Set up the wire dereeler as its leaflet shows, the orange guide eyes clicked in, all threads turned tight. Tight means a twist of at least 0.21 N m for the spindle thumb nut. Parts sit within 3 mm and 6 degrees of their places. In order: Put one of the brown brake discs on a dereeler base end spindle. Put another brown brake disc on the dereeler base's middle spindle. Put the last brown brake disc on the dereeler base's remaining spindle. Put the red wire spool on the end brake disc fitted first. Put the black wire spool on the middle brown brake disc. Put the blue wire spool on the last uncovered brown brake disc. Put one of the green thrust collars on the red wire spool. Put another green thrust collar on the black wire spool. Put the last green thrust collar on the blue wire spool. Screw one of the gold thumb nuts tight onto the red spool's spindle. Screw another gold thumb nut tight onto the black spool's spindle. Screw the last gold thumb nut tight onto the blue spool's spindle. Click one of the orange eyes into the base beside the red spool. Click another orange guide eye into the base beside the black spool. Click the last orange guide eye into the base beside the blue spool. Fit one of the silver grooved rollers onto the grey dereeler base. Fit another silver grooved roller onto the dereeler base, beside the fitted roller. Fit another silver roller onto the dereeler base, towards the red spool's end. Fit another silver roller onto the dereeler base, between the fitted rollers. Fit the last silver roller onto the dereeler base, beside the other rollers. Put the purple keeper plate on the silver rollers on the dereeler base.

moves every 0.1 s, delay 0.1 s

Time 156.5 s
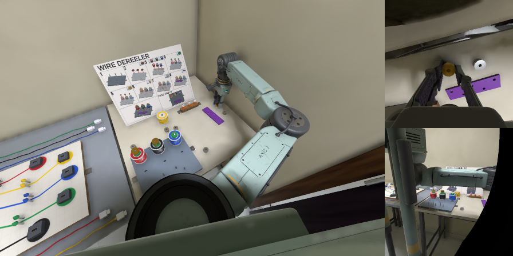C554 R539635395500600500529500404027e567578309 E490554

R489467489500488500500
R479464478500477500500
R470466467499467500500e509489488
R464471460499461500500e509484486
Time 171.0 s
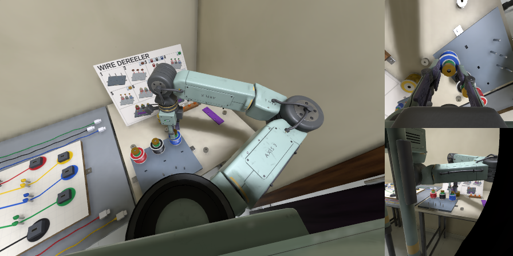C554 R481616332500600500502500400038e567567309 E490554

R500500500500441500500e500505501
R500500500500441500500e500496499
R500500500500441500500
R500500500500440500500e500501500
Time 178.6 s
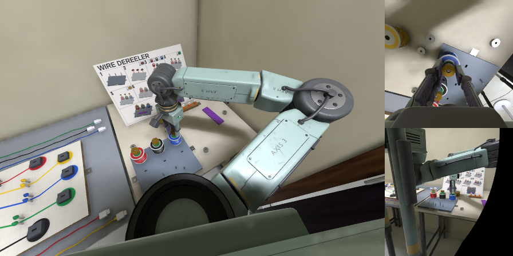C554 R481616332500600500573500432028e567552305 E490554

R499500500500559500500e499495499
R499500501500560500500
R499500501501559500500e500502501
R499500501501559500500e500501500
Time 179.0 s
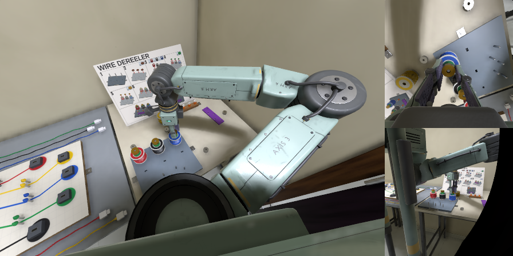C554 R481616332500600499493499400028e566547303 E490554

R499500501500560500500e500502501
R499500501500561500500e500499500
R500500501501560500500e500504501
R500500501501560500500e501502500
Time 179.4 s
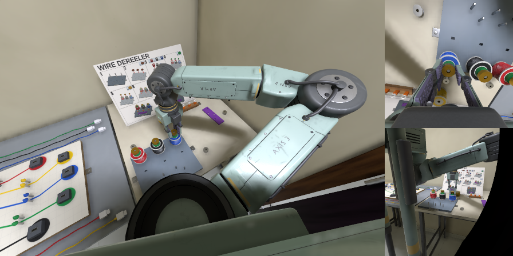C554 R481616332500600499419500442028e566547303 E490554

R500500501500559500500e500497499
R500500501500560500500e499499500
R500500501500560500500e499495498
R500500501500559500500e500501500
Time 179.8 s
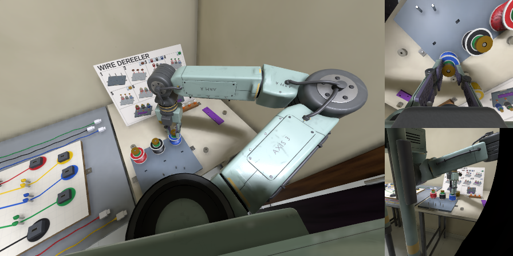C554 R481616332500600500404500526028e566547303 E490554

R500500501500559499500e500498500
R501500500500560499500
R501500500500556499500e497486496
R500500500500535499500
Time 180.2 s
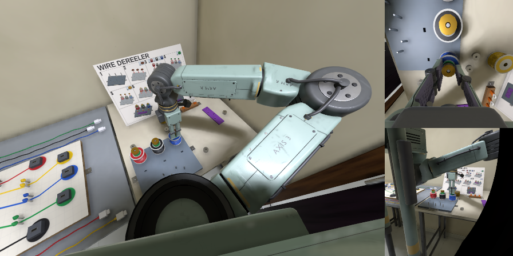C554 R481616332500600500459500591028e566544302 E490554

R500500500500513500500
hold
hold
R500500500500484500510e502509503
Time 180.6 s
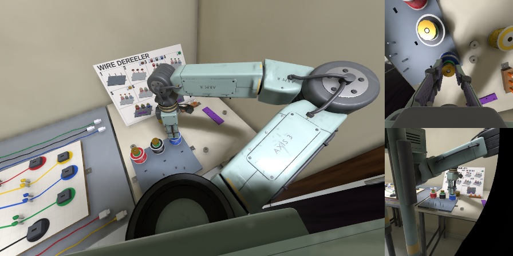C554 R481616332500600500489500599028e565543302 E490554

R500500500500467500500
R500500500500454500500
R500500500500447500500
R500500500500443500500e503523507
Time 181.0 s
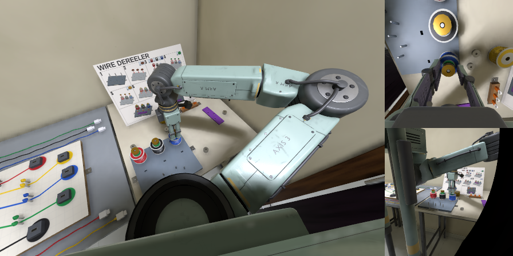C554 R481616332500600500450500587038e566548303 E490554

R500500500500443500500
R500500500500441500500
R500501500500442500500
R500501500500441500500
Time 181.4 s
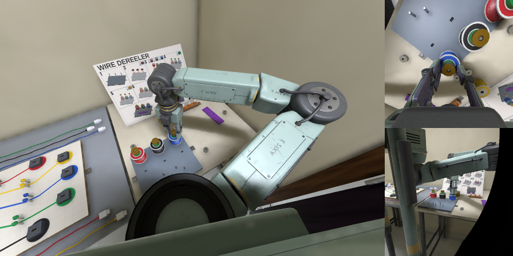C554 R481616332500600500402500519038e568557306 E490554

R500500500500442500500
R500500500500442500500e500520505
R500500500500443500500
R500500500500441500500
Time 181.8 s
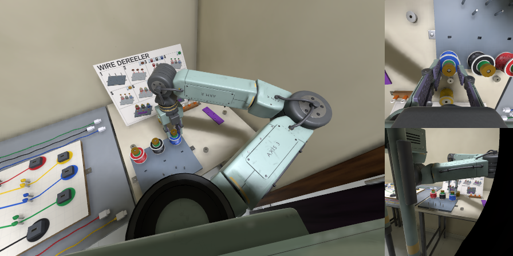C554 R481616332500600500422500438038e568565308 E490554

R500500500500441500500e500500500
R500500499500443500500e500496499
R500500499500442500500
R500500500500443500500e500500500
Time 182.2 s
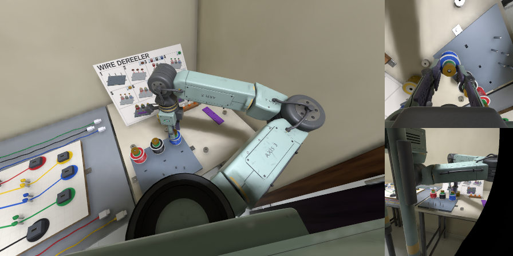C554 R481616332500600500498500400038e568567309 E490554

R500500501500443500500e500494499
R500500500500442500500
R500500500500442500500e500501500
R500500500500443500500e500495499
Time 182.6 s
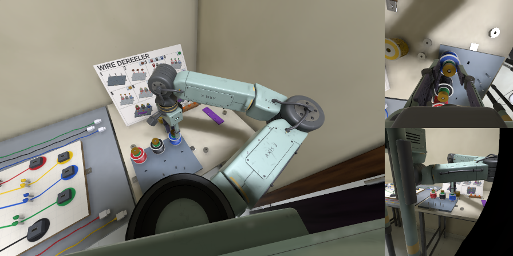C554 R481616332500600500574500433038e568568309 E490554

R500500500500449500480
R500500500500481500500
R500500500500519500500
R500500500500542500500
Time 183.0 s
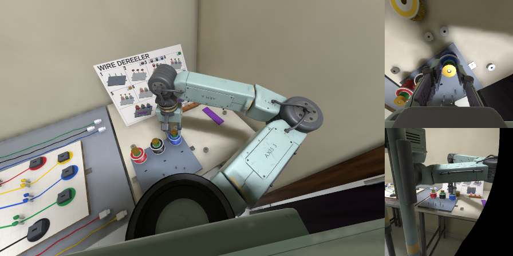C554 R481617332500600500599500489031e568568309 E490554

R499500500500553500500
R499500501500557500500
R500500501500559500500
R500500501500559500500
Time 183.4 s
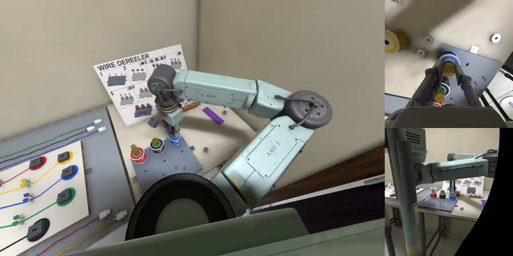C554 R481617332500600500567500426027e568562308 E490554

R500500501500559500500
R500500501500558500500
R500500501500559500500
R500500500500558500500
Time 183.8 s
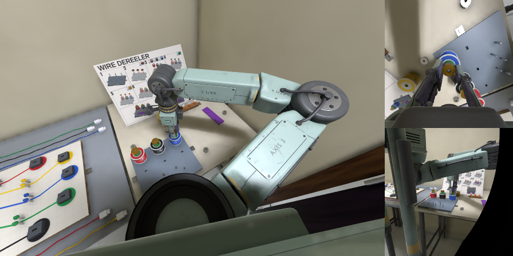C554 R481617332500600500486500401027e567554305 E490554

R500500500500559499500e497482495
R500500500500558499500e499495499
R500500500500558500500
R500500500500557500500e501501500
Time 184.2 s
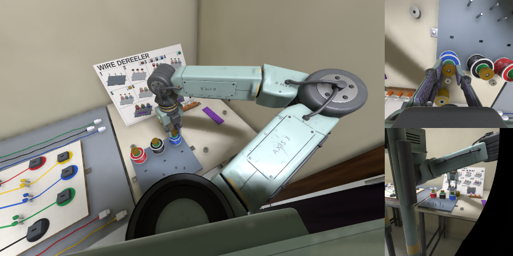C554 R481616332500600500415500447027e566547303 E490554

R500500500500558500500e500500500
R500500500500559500500e500503501
R500500499500558500500e499500500
R499500499500558500500e499499500
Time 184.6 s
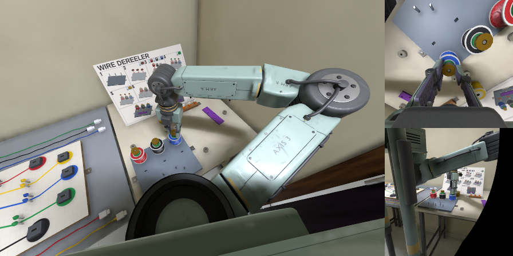C554 R481617332500600500405500530027e566547303 E490554

R499500499500559500500e499500501
R500500500500493500500e500500500
hold
hold
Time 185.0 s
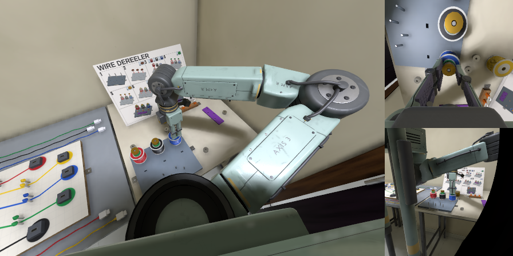C554 R481617332500600500431500573027e566547303 E490554

hold
hold
R500499499500505500500
R499499499500512500500
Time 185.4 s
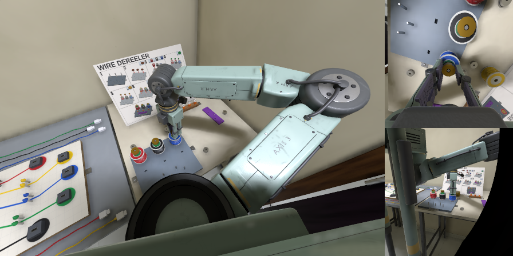C554 R481616332500600500422500563027e566547303 E490554

R499499499500516500500e502504501
R499499499500516501500e503513503
R499499499499511501500
hold
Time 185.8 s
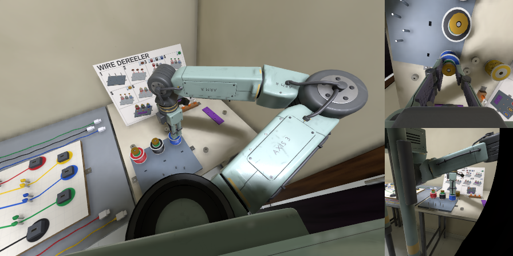C554 R482616332500600501436500576027e567548303 E490554

hold
R500500500500500500500
hold
hold
hold
R500500500
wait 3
R500500500500500500513
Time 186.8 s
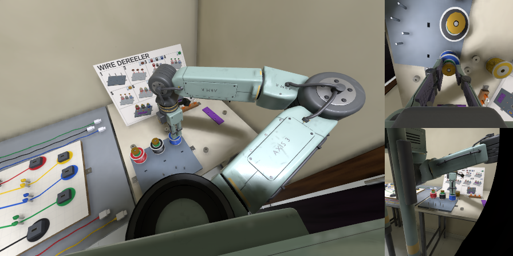C554 R482617332500600500438500578027e567549303 E490554

hold
hold
hold
hold
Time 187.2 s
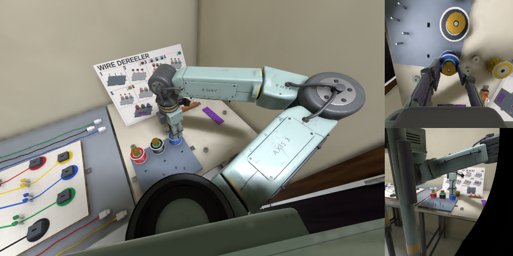C554 R482617332500600500438500578040e567549303 E490554

R500492500500501500500
R499480499500502500500
R498475499
R499479500
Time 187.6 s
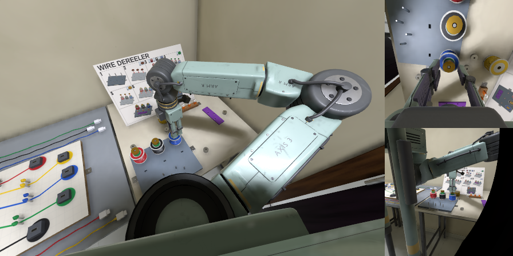C554 R481611332500600500439500579040e567547302 E490554

R500488500
R500495500
hold
hold
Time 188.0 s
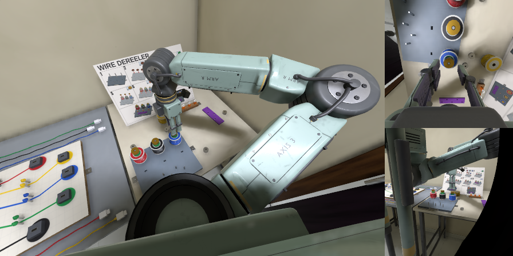C554 R481606332500600500439500579040e566544301 E490554

hold
B495501495
B483502482
B467505466
B455507454
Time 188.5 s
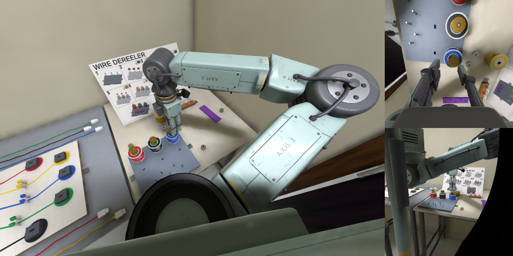C554 R481607332500600500439500579040e565544303 E490554

B449508448
B452507452
B462506461
B477504476
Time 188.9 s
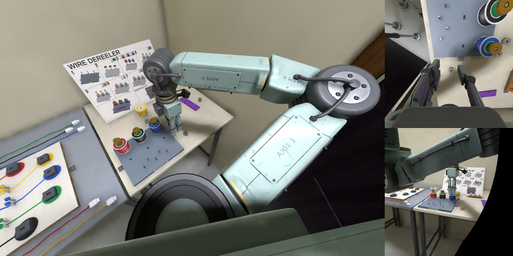C554 R481606332500600500439500579040e564544305 E490554

hold
hold
hold
hold
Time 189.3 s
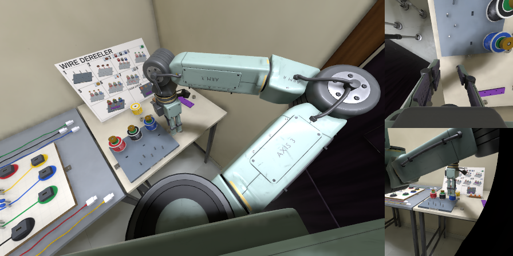C554 R481607332500600500439500579040e567544301 E490554

hold
hold
R495502511
R488504524500499500481
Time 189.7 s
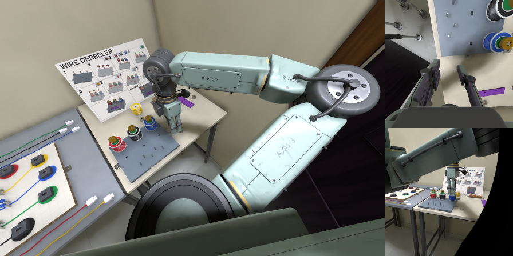C554 R481606333500600500439500579040e566544301 E490554

R481507538
R477509549500498500500
R475509554500498500500
R473510556501498500500e465513535
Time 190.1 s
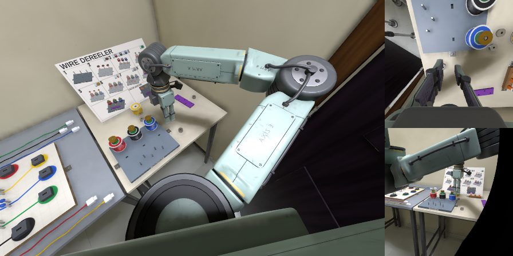C554 R473610350500600499437501578022e557545312 E490554

R474510554501498500500
R474510555501498500500
R474510555501498500500
R473511556502498500500
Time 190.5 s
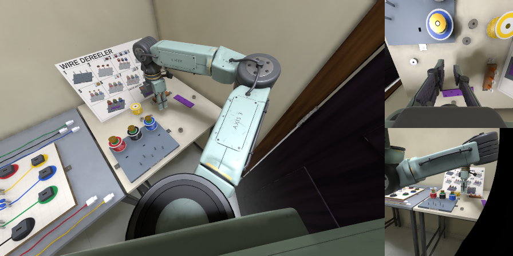C554 R461614374500600499435501576021e541551326 E490554

R473511556502498500500
R474511554501498501500
R477511549501498501500
R481512541
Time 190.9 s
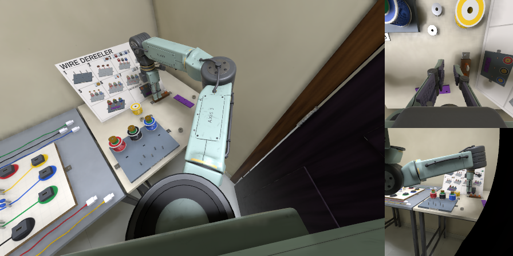C554 R450619397500600498433501574021e520557336 E490554

R488510526502499500500
R494509513
R498505505
hold
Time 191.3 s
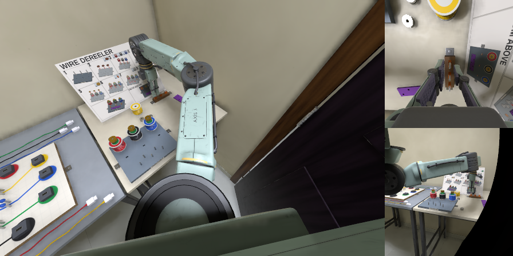C554 R445623407500600499432500573021e506562340 E490554

hold
hold
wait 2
R500500501
R499500501
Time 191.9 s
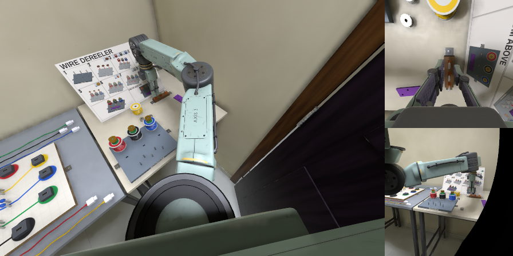C554 R445623407500600500432500573021e506562340 E490554

R499500501
hold
hold
hold
R500507500
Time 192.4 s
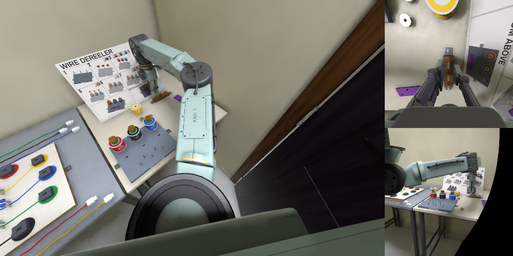C554 R445623407500600500432500573021e505562340 E490554

R500514500
R500517500
R500516500
R500512500
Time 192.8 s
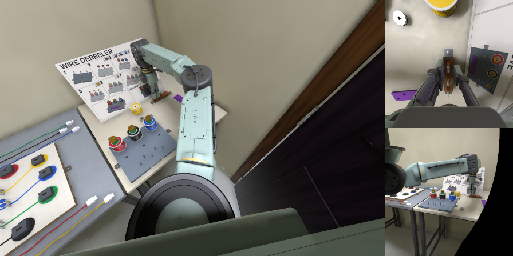C554 R445628407500600500432500573021e505564340 E490554

R500508500
hold
hold
R500500500500500500479
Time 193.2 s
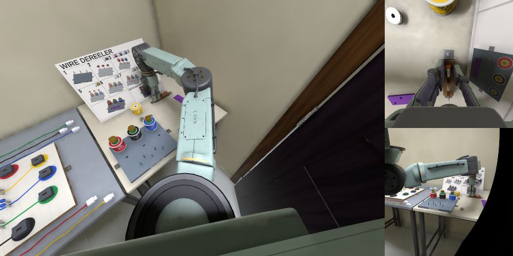C554 R445631407500600500432500573021e506566340 E490554

hold
hold
hold
hold
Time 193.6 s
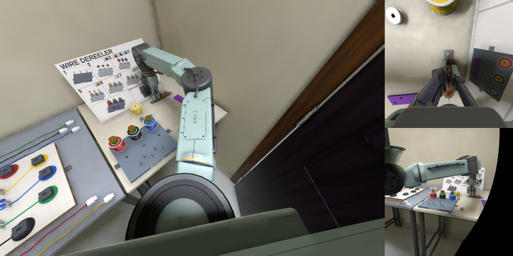C554 R445631407500600500432500573008e506566340 E490554

hold
hold
hold
hold
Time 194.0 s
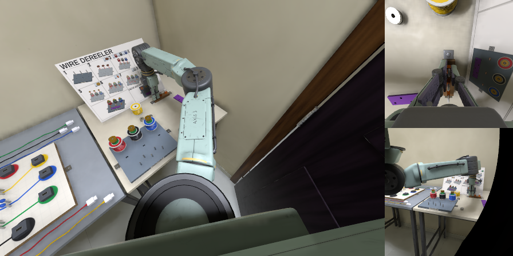C554 R445631407500600500432500573007e506566340 E490554

hold
R500486500
R500471499
R499456493
R498448485
